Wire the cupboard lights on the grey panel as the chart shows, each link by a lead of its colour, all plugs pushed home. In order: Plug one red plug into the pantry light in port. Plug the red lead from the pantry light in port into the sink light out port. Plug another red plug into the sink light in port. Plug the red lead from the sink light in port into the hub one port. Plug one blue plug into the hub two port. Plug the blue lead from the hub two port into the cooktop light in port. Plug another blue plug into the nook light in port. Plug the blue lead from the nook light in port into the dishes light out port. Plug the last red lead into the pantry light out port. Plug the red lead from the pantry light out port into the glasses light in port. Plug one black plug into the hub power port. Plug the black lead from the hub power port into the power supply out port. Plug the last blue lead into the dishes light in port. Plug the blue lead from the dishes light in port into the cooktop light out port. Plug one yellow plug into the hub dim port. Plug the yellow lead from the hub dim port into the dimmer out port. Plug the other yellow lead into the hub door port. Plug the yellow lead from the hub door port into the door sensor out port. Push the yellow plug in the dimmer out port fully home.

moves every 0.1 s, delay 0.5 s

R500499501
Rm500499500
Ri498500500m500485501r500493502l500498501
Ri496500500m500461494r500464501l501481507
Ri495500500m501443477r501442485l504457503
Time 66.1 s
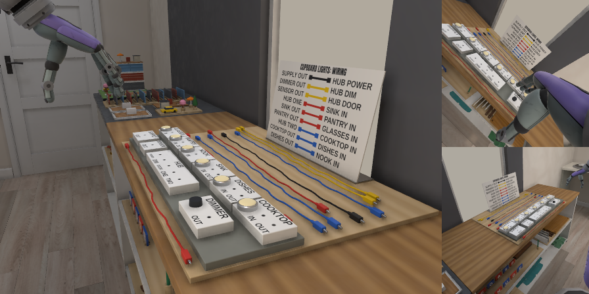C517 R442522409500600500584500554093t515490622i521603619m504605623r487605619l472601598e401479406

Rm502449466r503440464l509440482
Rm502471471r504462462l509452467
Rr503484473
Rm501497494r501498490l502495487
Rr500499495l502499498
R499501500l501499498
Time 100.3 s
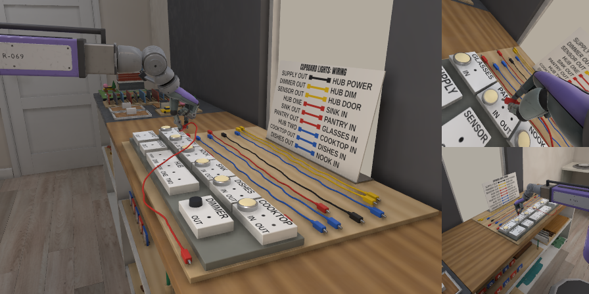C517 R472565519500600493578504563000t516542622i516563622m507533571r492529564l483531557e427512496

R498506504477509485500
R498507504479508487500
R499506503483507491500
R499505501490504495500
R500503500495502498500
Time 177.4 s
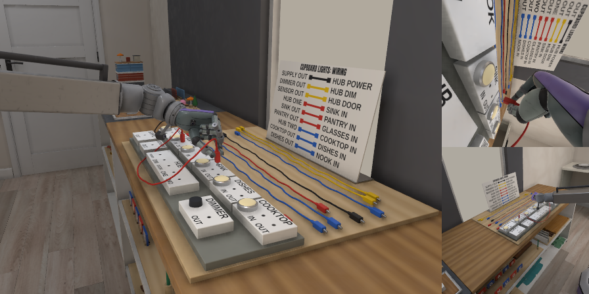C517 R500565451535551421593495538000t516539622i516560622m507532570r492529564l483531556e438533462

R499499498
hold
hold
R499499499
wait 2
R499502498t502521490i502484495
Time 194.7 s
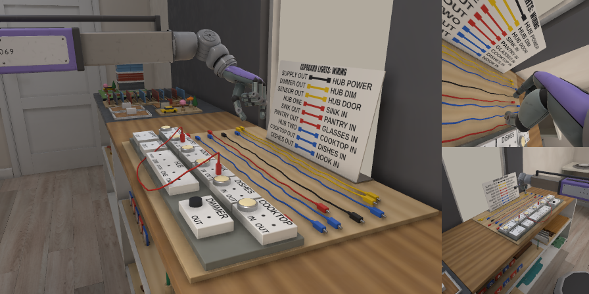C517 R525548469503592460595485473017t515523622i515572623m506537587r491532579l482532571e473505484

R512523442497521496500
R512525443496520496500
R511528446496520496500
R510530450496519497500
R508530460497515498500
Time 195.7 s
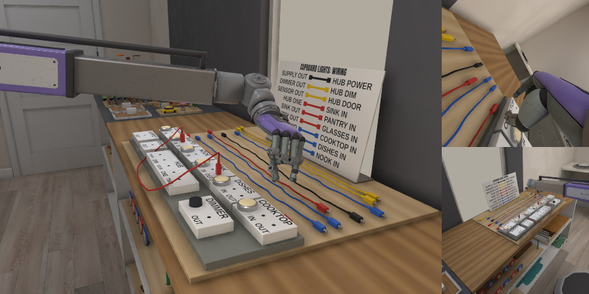C517 R536570413485588456551468420017t515523622i515572623m506537587r491532579l482532571e501529452

R499499500
hold
hold
hold
hold
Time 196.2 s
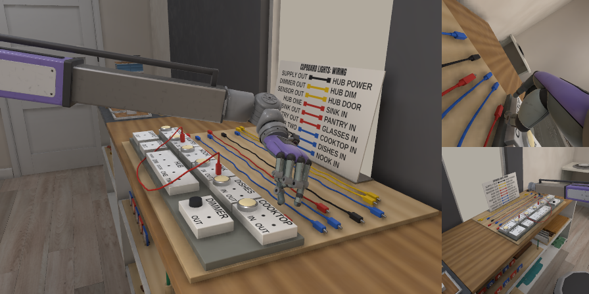C517 R537576409484588455547467418017t515523622i515572623m506537587r491532579l482532571e504535450

R499499501
hold
R499499501
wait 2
R495506499501500499500
R491513499
R492514499
R496511500
R499507500
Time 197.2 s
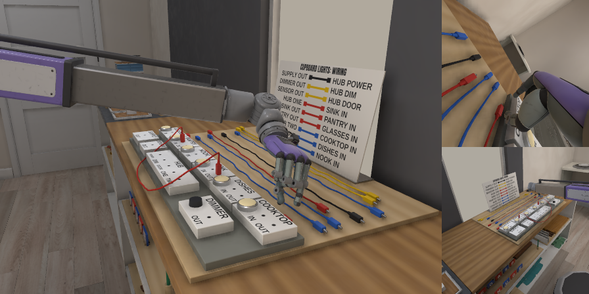C517 R537576409484588455547467418017t515523622i515572623m506537587r491532579l482532571e504535450

R499506500
R499504500t500499501
R500503500
R502502500
R504501499
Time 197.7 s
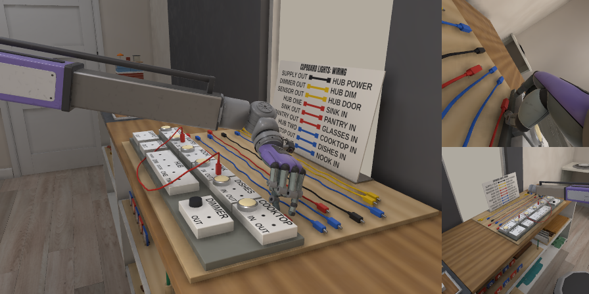C517 R535582409484588455547467418017t515523622i515572623m506537587r491532579l482532571e502540450

R507501498
R509501497t504498500
R510501495
R509501494t507500500
R507501495t508501501
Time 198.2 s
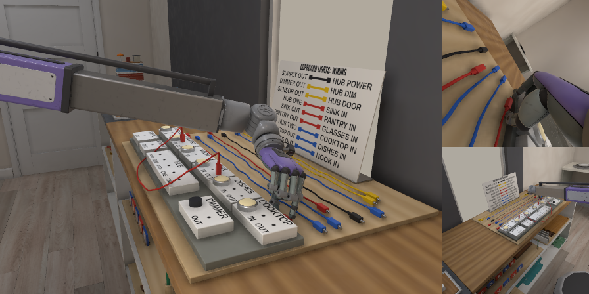C517 R535583409484588456547467418017t512523622i515572623m506537587r491532579l482532571e503541450

R505501496t509503501
R502499497t510504500
R500497498499500499500t511505500
R499497499t510504500
hold
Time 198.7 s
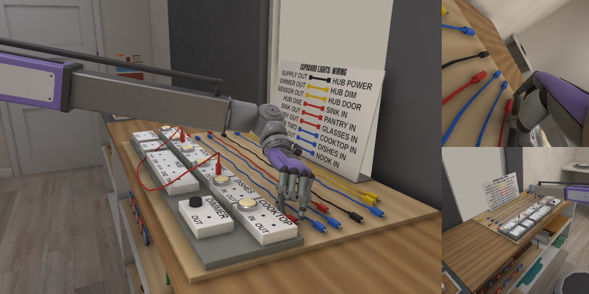C517 R539583408484588456547467418021t510519622i515572623m506537587r491532579l482532571e507541449

Rt502502500
Rt500501500
Rt498501500
R499498499t497500500
R499493500500499500500t496499500
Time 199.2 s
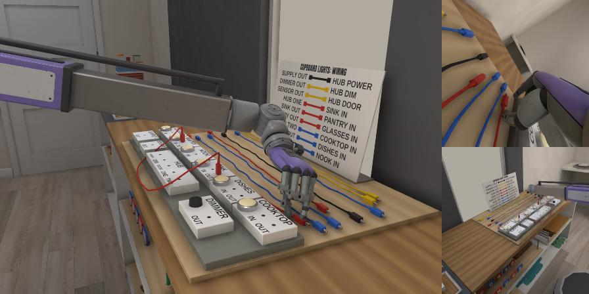C517 R540582407484588455547467418017t521523622i515572623m506537587r491532579l482532571e507541449

R498485502t496499500
R494475510502495499500t497499500
R489467521503490497500t498499500
R483463531504485496500
R481463537505482496500
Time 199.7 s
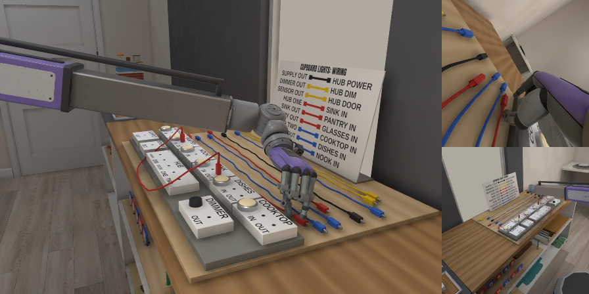C517 R540581407485588455547466418016t518524622i515572623m506537587r491532579l482532571e507540448

R479465541506480496500
R478468544506478495500
R477471546507477496500
R476474546508476496500
R476476548509475497500
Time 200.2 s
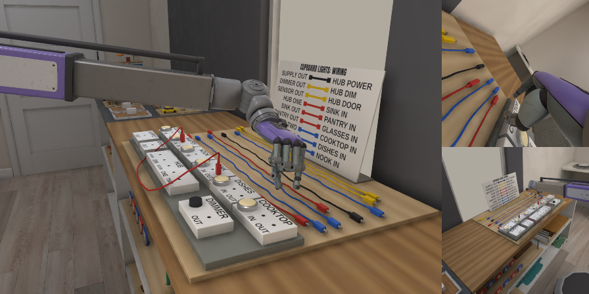C517 R535566419497591458560468427017t515522622i515572623m506537587r491532579l482532571e492525454

R475479551510474497500
R476483552510473498500
R475486554510472499500
R475490554510472500500
R475494554511471500500
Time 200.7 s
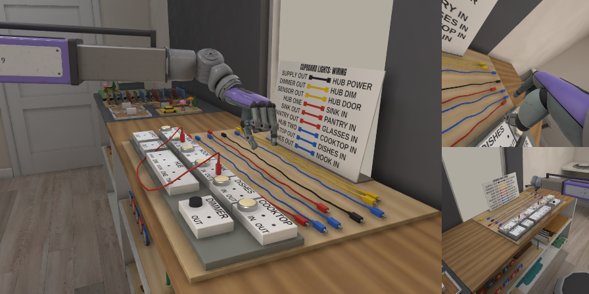C517 R524552443518594472583471453017t515522622i515572623m506537587r491532579l482532571e466511461

R475498554511471501500
R476499553511472502500
R477500553510472503500
R477500554510471504500
R478500554510471505500
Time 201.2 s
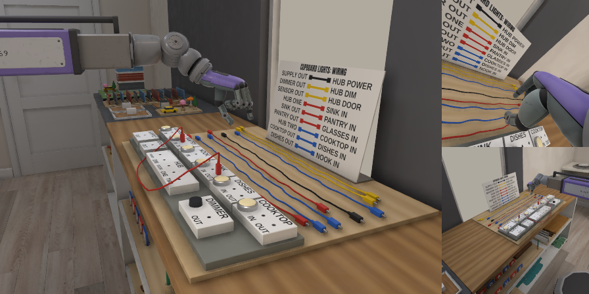C517 R513546471526596498596474492017t515522622i515572623m506537587r491532579l482532571e448505463

R478500554510471506500
R478501555509471506500
R478501556509471507500
R479504556508471507500
R479507555508471508500
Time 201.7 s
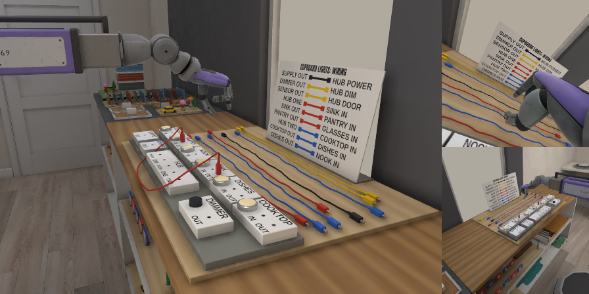C517 R501546499516596524591476534017t515522622i515572623m506537587r491532579l482532571e445505466

R480513554507471508500
R480518553506472508500
R481524551505474508500
R482528548504476508500
R484536542503479508500
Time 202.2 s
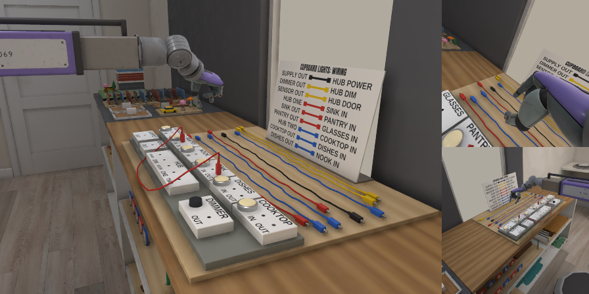C517 R489548528490592538567478571017t515522622i515572623m506537587r491532579l482532571e455508478

R487543536503481507500
R491546524502488505500
R496543510501494502500
R498532501
R500518499
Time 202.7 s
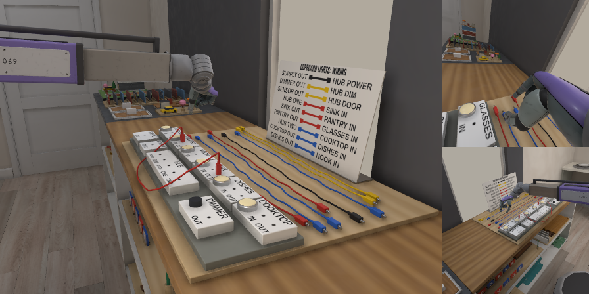C517 R479560553463586534534479592017t515522622i515572623m506537587r491532579l482532571e469521498

R500507499
hold
hold
hold
hold
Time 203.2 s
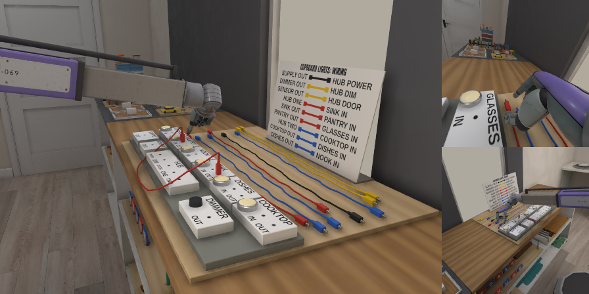C517 R476578559456584531524478595017t515522622i515572623m506537587r491532579l482532571e473538505

hold
R500499498
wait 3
R498500503
R497501507500500501500
R496503509
R496503508
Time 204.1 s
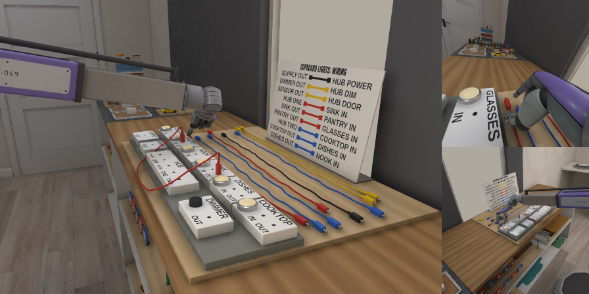C517 R476579559456584531524478595017t515522622i515572623m506537587r491532579l482532571e474539505

R497505504500501500500
R499506501
R500507499
R500506499
R499504499
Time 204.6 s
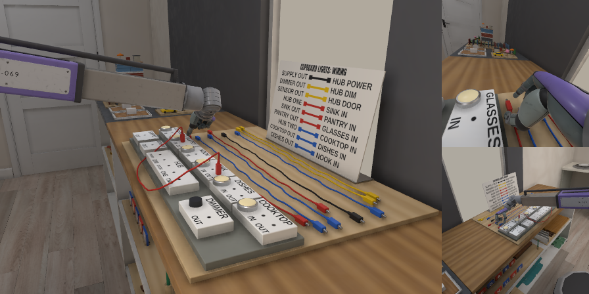C517 R475580562455584530524479595017t515522622i515572623m506537587r491532579l482532571e473540508

R499502499
R500501501
R501501503
R501501505
R501501507t498500500
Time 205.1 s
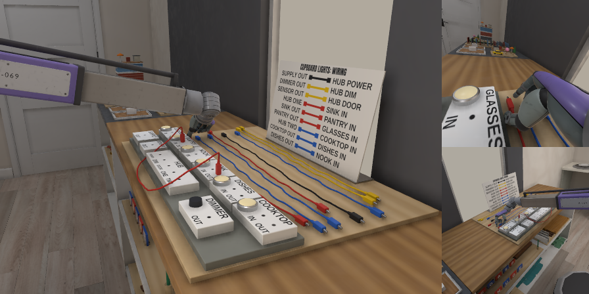C517 R475584563455584531525479594017t516523622i515572623m506537587r491532579l482532571e473543508

R500501509t497502500
R499502509
R499502507t496504499
R499501505t496505499
R499499503t495507499
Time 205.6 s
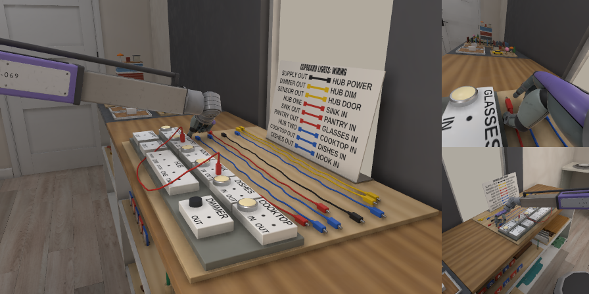C517 R476583564455584530525479595021t517519622i515572623m506537587r491532579l482532571e474543510

R499496501t495507499
R499496499t496506499
Rt500502500
Rt502499500
Rt503497501
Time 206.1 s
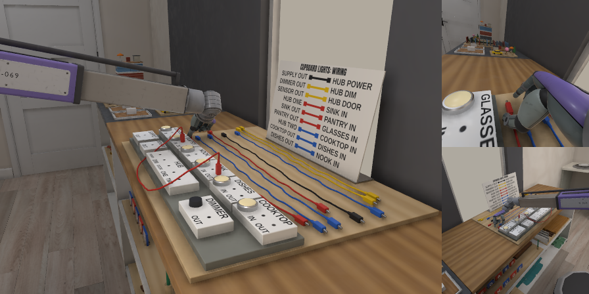C517 R476583567455584530525480595020t516520622i515572623m506537587r491532579l482532571e474543512

hold
hold
R500491499t501502500i500498500
R500483499499501500500t500506500i500495500
R500476496497509501500i500494500
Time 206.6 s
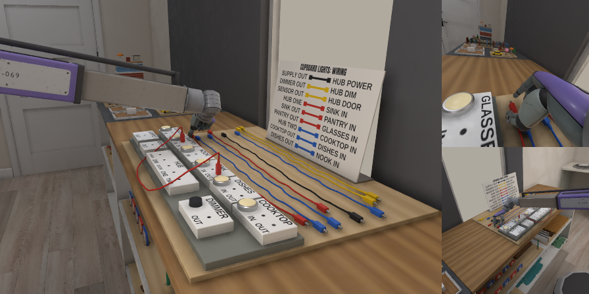C517 R476583567455584531525479594016t514523622i515572623m506537587r491532579l482532571e473543512

R500475493494519502500t500505500i500495500
R501478490491527503500t500506498i500493499m500499499r500499499l500500499
R501483490490531504500t500501500i500499500r500500499l500500501
R501489490490533505500t500501500
R501494490491534506500l500500501
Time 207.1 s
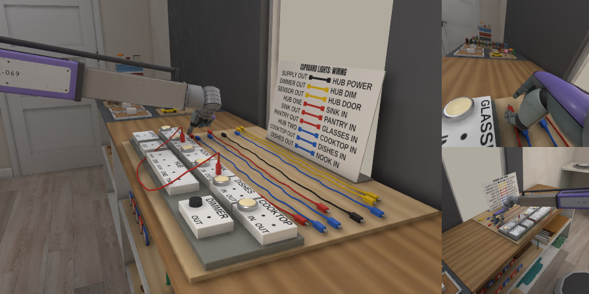C517 R476578567456584531529481594011t515527622i515568623m506537587r491532579l482532571e472537512

R502499489492534507500
R502504490493532507500
R502515493494524506500
R501524495496516504500t500499500
R500522497498508502500
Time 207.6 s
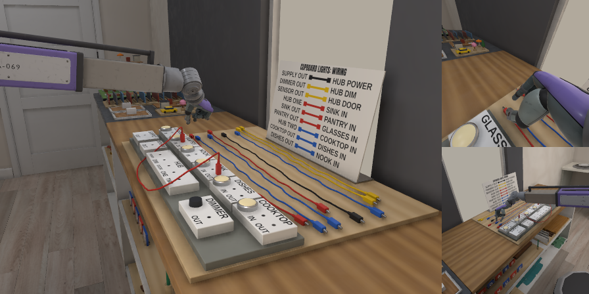C517 R477570562467586538574499568006t515530622i515565623m506536587r491532578l482532571e455526508

R499514498
R500505499
hold
hold
hold
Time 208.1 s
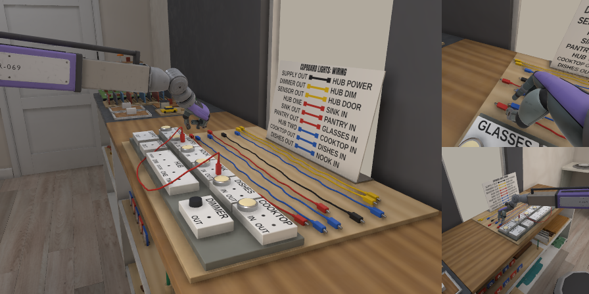C517 R478578559473587542593511536006t515529622i515565623m506536587r491532578l481532571e447529510

R497501504
R495503509
R494504512
R494504511
R496505507
R499507502
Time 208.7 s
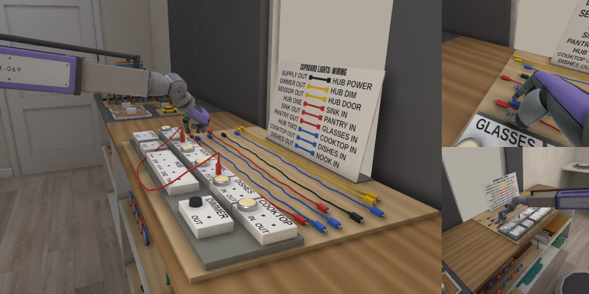C517 R478580560473587542593511536006t515529622i515565623m506536587r491532578l481532571e447530511

R500507499
R500506498t500502500i500498500
R500504499t500505500i501495499
R500502499
R499502499t500505500i500497500
